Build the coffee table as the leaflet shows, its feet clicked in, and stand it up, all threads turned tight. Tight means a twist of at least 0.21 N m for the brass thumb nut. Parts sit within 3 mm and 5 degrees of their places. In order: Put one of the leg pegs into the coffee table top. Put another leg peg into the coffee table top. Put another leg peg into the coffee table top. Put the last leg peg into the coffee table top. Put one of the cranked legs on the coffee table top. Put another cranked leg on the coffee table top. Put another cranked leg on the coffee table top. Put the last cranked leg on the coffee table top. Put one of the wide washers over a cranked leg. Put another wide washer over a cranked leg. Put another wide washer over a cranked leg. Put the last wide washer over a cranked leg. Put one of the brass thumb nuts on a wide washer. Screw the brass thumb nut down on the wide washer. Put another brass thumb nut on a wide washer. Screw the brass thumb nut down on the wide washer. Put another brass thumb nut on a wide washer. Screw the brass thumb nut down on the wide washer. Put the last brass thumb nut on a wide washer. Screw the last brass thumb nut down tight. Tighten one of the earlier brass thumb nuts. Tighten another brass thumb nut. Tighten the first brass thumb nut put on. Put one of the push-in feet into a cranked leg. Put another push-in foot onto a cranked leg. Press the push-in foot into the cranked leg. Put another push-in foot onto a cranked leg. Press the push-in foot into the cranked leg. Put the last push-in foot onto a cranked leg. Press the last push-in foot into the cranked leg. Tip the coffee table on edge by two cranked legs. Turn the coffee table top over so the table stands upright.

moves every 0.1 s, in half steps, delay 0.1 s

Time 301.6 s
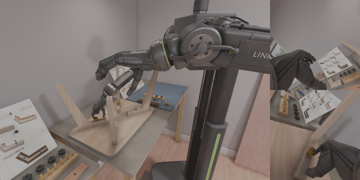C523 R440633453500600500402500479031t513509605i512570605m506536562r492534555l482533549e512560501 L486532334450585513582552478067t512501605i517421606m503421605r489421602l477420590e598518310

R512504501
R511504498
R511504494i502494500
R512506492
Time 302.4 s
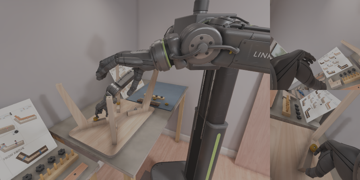C523 R445633453500600500402500480028t513509605i512564605m506536562r492534555l482533549e514561504 L487532334450585513582552478067t512501605i517421606m503421605r489421602l477420590e598518310

R506506483i502502500
R504506480i501504500
R502506480i501505500e502498517
R498506479i501506500
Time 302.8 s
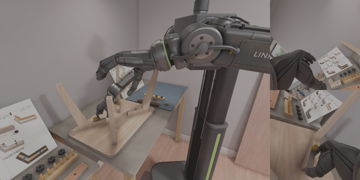C523 R446633450500600500402500480028t513510605i513563605m506536562r492534555l482533549e515562504 L487532334450585513582552478067t512501605i517421606m503421605r489421602l477420590e598518310

R496506481i500507500
R494504480i500508500
R492504480i500509500
R490504481
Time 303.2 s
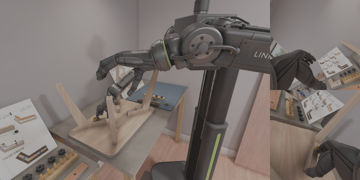C523 R447633448500600500402500479028t513510605i514565605m506536562r492534555l482533549e514562503 L487532334449585513582552478067t512501605i517421606m503421605r489421602l477420590e598518310

R487504485i500509500
R485504486i499509500
R483504486
R482504488i498508499
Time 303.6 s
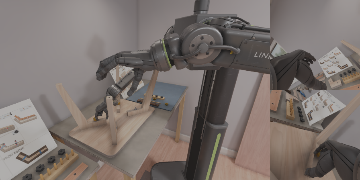C523 R446633446500600500402500479030t513510605i514568606m506536562r492534555l482533549e513562500 L487532334449585513582552478067t512501605i517421606m503421605r489421602l477420590e598518310

R479504491
R479504493i498506499
R478504495
R480504498i498503500
